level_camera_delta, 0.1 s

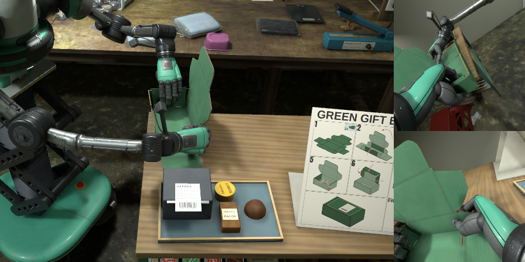R 52 780 949, 12 48 87, 99 -10 -8, 0, tips 22 38 122, 22 50 125, 7 48 125, -12 48 121, -27 48 109. L -64 790 1109, 2 99 -11, -18 11 98, 21, tips 15 -30 124, 21 -66 125, 4 -66 125, -13 -65 121, -27 -64 110. Base. Camera 1639, 4 64 77, 100 -6 0

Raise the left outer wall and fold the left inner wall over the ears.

R497512498500501496500t498528486i496482491m498490495r500498499l500500500 L501501499500500500485t502488497i500506498m500502499r500502499l500500500 B500500500
